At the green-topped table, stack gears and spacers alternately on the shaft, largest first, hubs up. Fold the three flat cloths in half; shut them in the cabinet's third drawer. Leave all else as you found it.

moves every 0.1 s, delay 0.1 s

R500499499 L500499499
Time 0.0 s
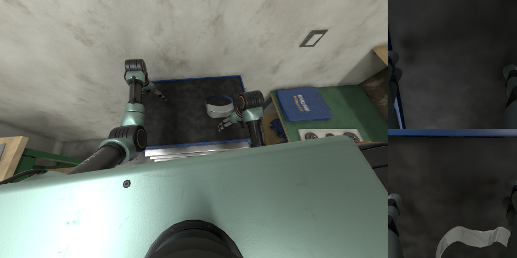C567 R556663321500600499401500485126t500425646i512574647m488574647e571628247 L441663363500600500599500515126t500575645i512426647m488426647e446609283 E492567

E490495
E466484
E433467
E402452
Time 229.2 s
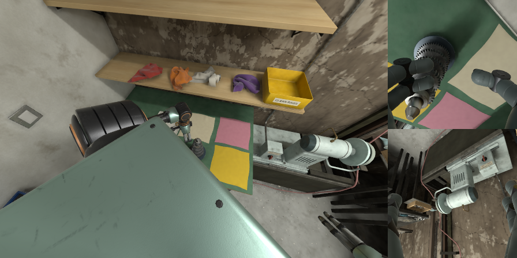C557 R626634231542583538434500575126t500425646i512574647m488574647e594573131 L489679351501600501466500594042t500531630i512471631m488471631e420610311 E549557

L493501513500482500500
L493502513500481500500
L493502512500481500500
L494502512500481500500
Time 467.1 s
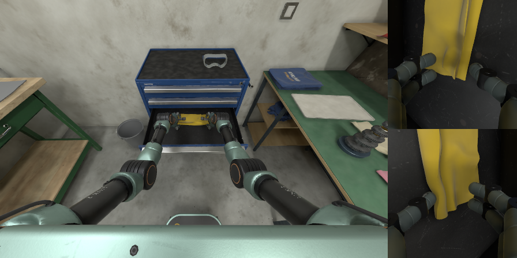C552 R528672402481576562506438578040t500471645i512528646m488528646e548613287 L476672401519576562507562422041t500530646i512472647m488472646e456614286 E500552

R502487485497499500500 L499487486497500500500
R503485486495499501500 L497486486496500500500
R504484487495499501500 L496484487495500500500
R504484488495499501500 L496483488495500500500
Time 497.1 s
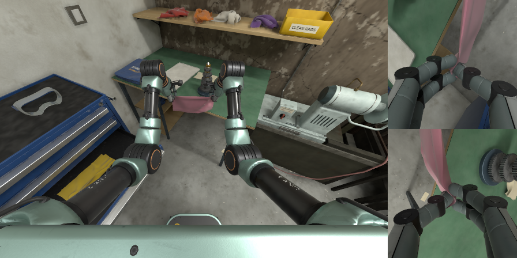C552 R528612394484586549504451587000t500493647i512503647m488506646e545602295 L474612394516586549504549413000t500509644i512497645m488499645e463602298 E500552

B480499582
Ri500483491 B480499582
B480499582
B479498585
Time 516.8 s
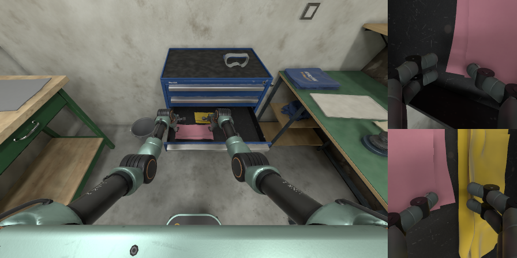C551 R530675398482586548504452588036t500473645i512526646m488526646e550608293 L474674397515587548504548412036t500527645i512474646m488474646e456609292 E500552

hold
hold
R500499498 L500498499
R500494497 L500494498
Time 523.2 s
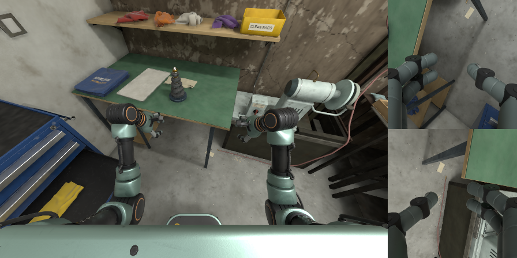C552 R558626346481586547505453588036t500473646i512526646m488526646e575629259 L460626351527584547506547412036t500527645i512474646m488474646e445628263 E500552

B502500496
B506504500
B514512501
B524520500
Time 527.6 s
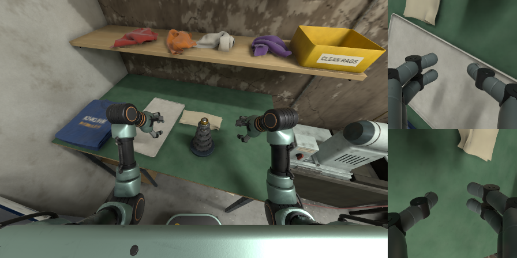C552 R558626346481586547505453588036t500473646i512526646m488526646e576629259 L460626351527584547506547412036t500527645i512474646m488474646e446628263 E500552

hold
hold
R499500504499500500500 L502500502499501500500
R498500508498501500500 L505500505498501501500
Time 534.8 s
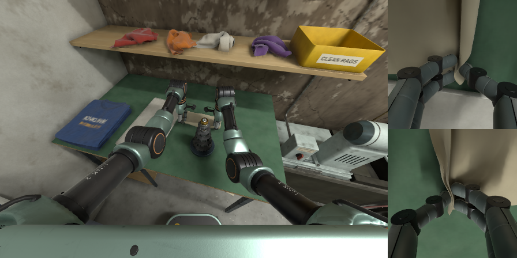C552 R535648370498600502523499597000t500491646i512506647m488508646e544608291 L485649383502600503477503403000t500514644i512499646m488500645e465588304 E500552

hold
hold
R500497500501500501500 L499499498500500499500
R500494500502500501500 L499496498501500498500
R501491500504499502500 L499492498502500497500
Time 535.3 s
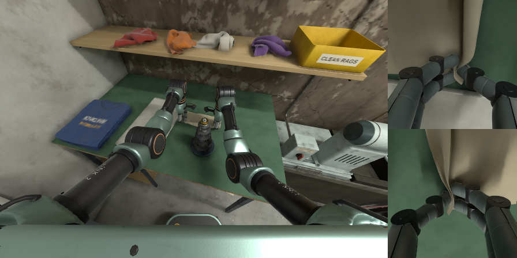C552 R535648370497600503523498597000t500491646i512506647m488508646e544608291 L485648383503600503477504403000t500513644i512499646m488500645e465588304 E500552

R501487500506499504500 L499487498503500496500
R501483500508500505500 L499482498504500495500t500483492
R501480500509500505500 L498480498505500494500
R501479500509500504500 L498479499506500494500
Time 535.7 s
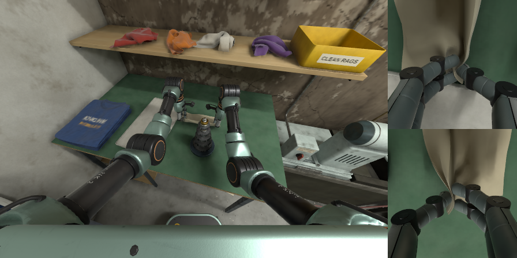C552 R535642371491599513523490597000t500491646i512506647m488508646e545610289 L485642383510599508478510403000t500513644i512500646m488500645e465594301 E500552

R501478501509500504500 L498479499506500493500
R502478501509499504500 L498478500507500492500
R502478501509499503500 L498478500507499493500
R501478501510500503500 L498478499507499493500
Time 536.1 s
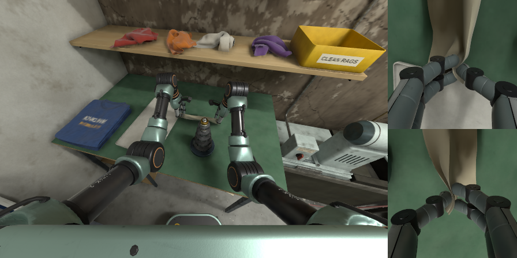C552 R536633372485595526523478595000t500491646i512507647m488508646e546613286 L485633383520596518480523405000t500513644i512500646m488500645e463599297 E500552

R501478501510500503500 L498477500507499492500
R501479501509499503500 L497477501507499493500
R501478501509499503500 L497478501507499494500
R501479501509500502500 L498480501507499495500
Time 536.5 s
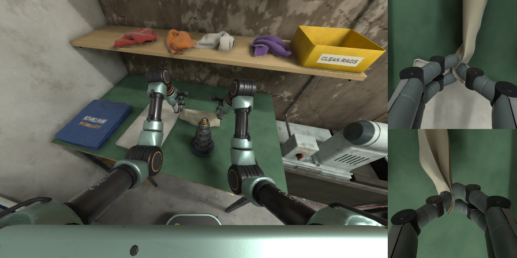C552 R536623373481590539524465591000t500491646i512507647m488508646e546615284 L485623384530591529484535408000t500513644i512500646m488500645e461603295 E500552

R501481501508500501500 L498480501506499495500
R500483500506499501500 L498483501505499496500
R500486500505499501500 L498486501505499497500
R501489501504500501500 L499489501504499498500
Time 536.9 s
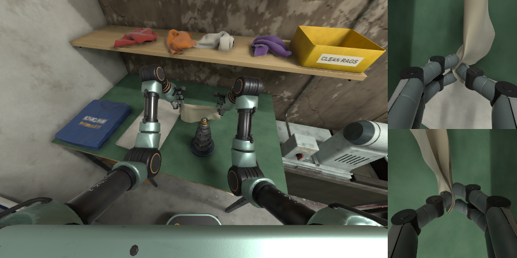C552 R536615374478585549524456587000t500491646i512507647m488508646e546616283 L484615385535586537488544411000t500513644i512500646m488500645e460605294 E500552

R501492500503500501500 L499492500503499498500
R501495499502500500500 L499496500
R500499499 L498498500500500500500
hold
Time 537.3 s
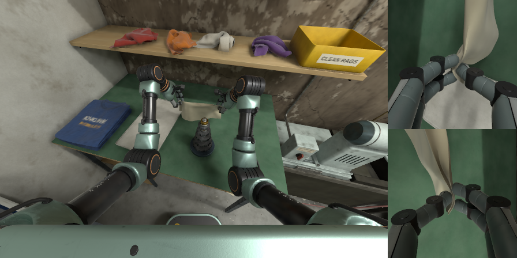C552 R536613375478582552524453585000t500491646i512507647m488508646e546616283 L484613386537584541490547412000t500513644i512500646m488500645e459605294 E500552

L499500499
hold
hold
hold
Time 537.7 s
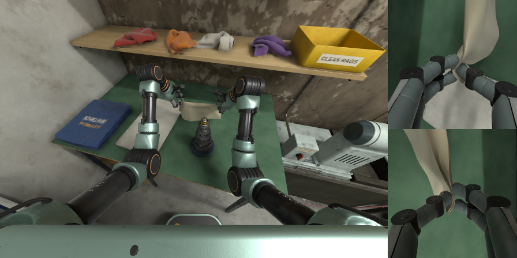C552 R536613375478582552524453585000t500491646i512507647m488508646e546616283 L484613386537584541490547412000t500513644i512500646m488500645e459605294 E500552

hold
hold
hold
hold
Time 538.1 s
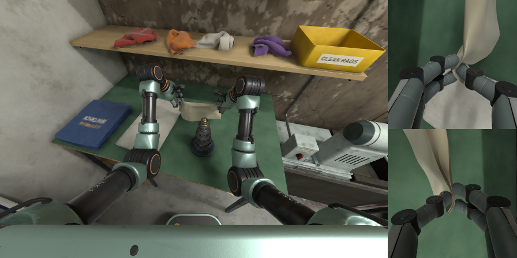C552 R536613375478582552524453585000t500491646i512507647m488508646e546616283 L484613386537584541490547412000t500513644i512500646m488500645e459605294 E500552

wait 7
R501499499
R501497499 L499497499
R501493499e502493501 L499493499e499492502
R500488499e501487500 L499488500e499486501
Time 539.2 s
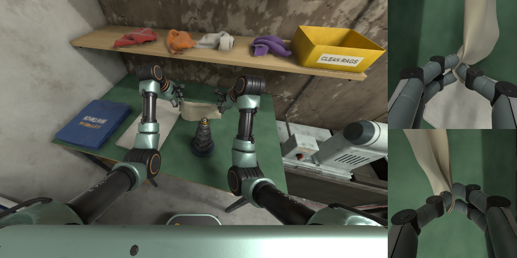C552 R536612375478582552524453585000t500491646i512507647m488508646e546616283 L484612385537584540490547412000t500513644i512500646m488500645e459605294 E500552

R500483498e501483500 L499483499e499482501
R501480498e502481501 L499480499e499480502
R501476499e502478503 L499476499e499477503
R501475499e501477503 L499475500e499476503
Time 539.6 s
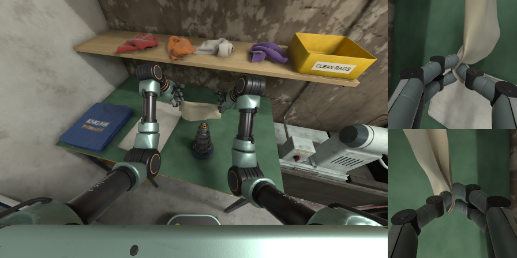C552 R536612375478582552524453585000t500491646i512507647m488508646e546617283 L484612386537584541490547412000t500513644i512500646m488500645e459606294 E500552

R500476499e501478502 L499476500e499477503
R500479499e501479502 L499479499e499479502
R500479499e502479501 L499479499e499478502
R501480499e502480500 L499481499e499479501
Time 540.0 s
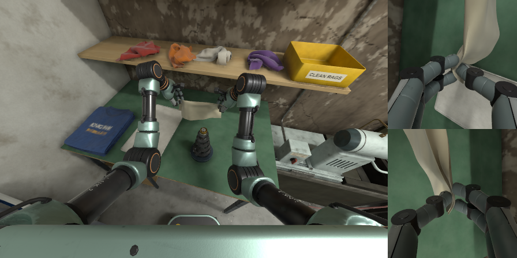C552 R536611375478582552524453585000t500491646i512507647m488508646e546616284 L484611385537584541490547412000t500513644i512500646m488500645e459605294 E500552

R501479499e502479501 L499479499e499478501
R501479498e501479501 L499478499e499478502
R500480498e501480501 L499480500e499479502
R500481499e501480501 L499481500e499480501
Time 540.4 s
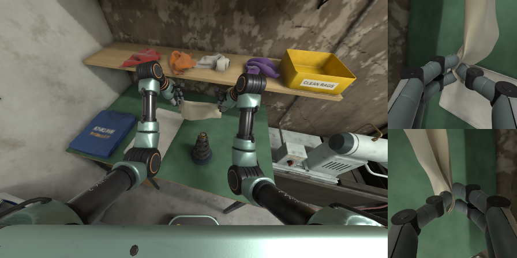C552 R536611374478582552524453585000t500491646i512507647m488508646e546616284 L484611385537584540490547412000t500513644i512500646m488500645e459605294 E500552

R501479499e502479501 L499479499e499479501
R501478499e502478502 L499478499e499478502
R501480499e502480501 L499480499e499479501
R500480499e501480501 L499481499e498479501
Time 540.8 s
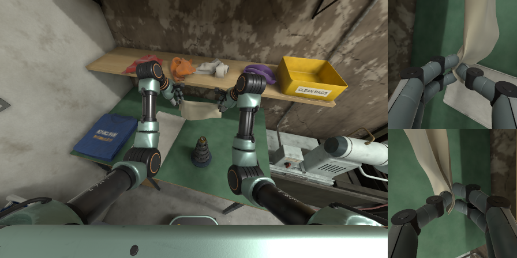C552 R536611374478582552524453585000t500491646i512507647m488508646e546616284 L484611385537584541490547412000t500513644i512500646m488500645e460605294 E500552

R500480499e501479501 L499480500e498479501
R500480499e502479501 L499480500e498478501
R501480498e502480501 L499480499e499479501
R501479498e502479501 L499479499e499479501
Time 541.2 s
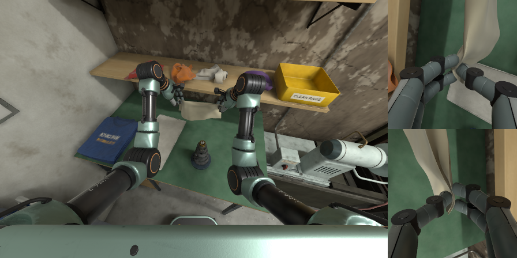C552 R536611375478582552524453585000t500491646i512507647m488508646e546616283 L484611385537584540490547412000t500513644i512500646m488500645e460606294 E500552

R501479499e502479501 L499479499e499478502
R500479499e502479501 L499479499e499478501
R500480499e501479500 L499481499e498479501
R500484499e502481499 L499484499e498480500
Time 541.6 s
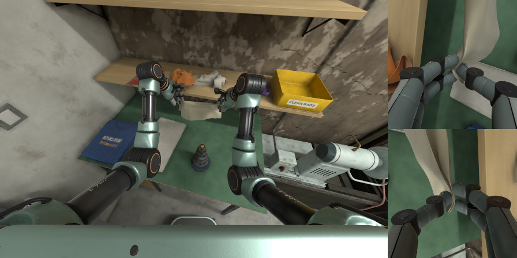C552 R536611374478582552524453585000t500491646i512507647m488508646e546616283 L484611385537584541490547412000t500513644i512500646m488500645e459606294 E500552

R501488499e502485498 L499488499e498484500
R501493498e502491500 L499493499e498490501
hold
hold
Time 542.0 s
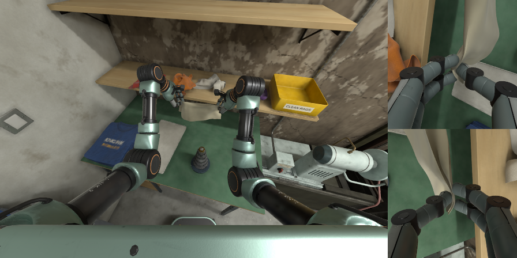C552 R536613374478582552524453585000t500491646i512507647m488508646e546616283 L484613385537584541490547412000t500513644i512500646m488500645e459605294 E500552

hold
hold
hold
hold
hold
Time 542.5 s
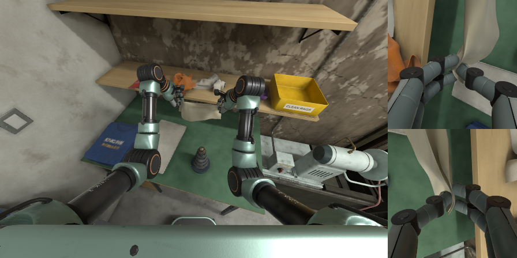C552 R536613374478582552524453585000t500491646i512507647m488508646e546616283 L484613385537584540490547412000t500513644i512500646m488500645e459605294 E500552

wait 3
B495498500
B483495500
B470491500
B459488500
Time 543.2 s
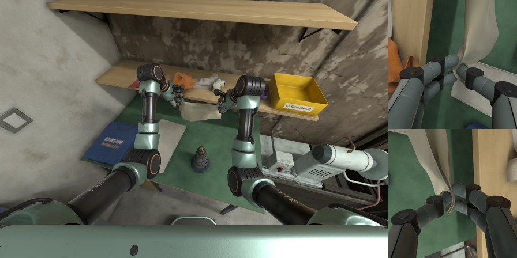C552 R536613374478583552524453585000t500491646i512507647m488508646e547616280 L484613384537584540490546412000t500513644i512500646m488500645e460605291 E500552

B449485500
B445483500
B444483500
B446484500
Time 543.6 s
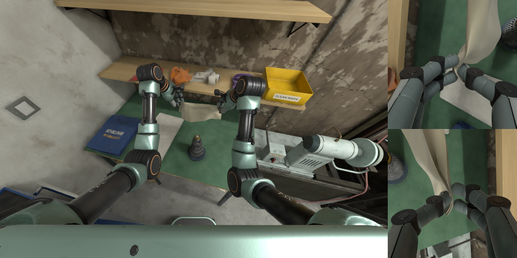C552 R536612374478582552524453585000t500491646i512507647m488508646e546616282 L484612385537584541490547412000t500513644i512500646m488500645e460606293 E500552

B452486500
B460488500
B470491500
B484495500
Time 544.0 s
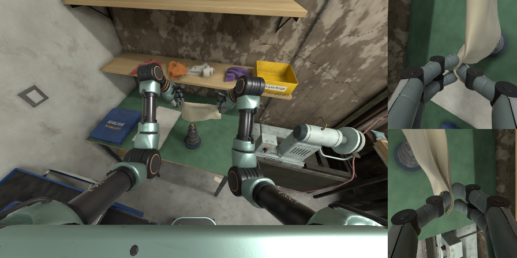C551 R536613375478582552524453585000t500491646i512507647m488508646e546616284 L484613386537584541490547412000t500513644i512500646m488500645e459605295 E500552

B494498501
B498499506
B496497514
B492495522
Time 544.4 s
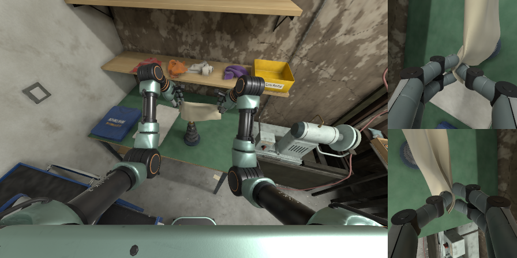C552 R536613375478582552524453585000t500491646i512507647m488508646e546616283 L484613386537584540490547412000t500513644i512500646m488500645e459605294 E500552

B489494530
B486492537
B483490544
B480489551
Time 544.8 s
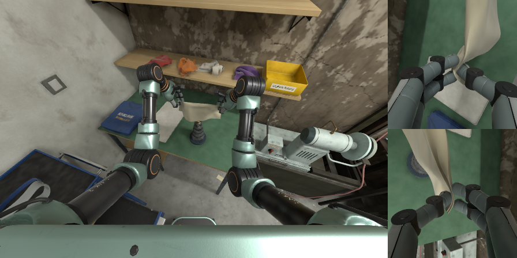C552 R536613374478582552524453585000t500491646i512507647m488508646e546616282 L484612385537584541490547412000t500513644i512500646m488500645e460605293 E500552

B479488557
B478486562
B476485567
B474484570
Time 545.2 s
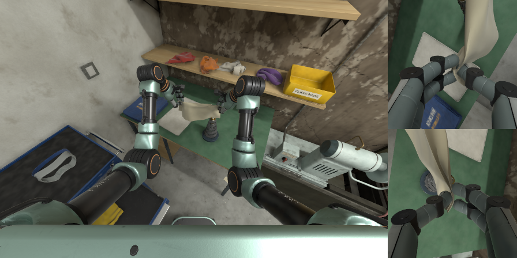C552 R536613374478582552524453585000t500491646i512507647m488508646e546616282 L484613385537584540490547412000t500513644i512500646m488500645e460605293 E500552

B473483574
B472483578
B471482580
B471481581
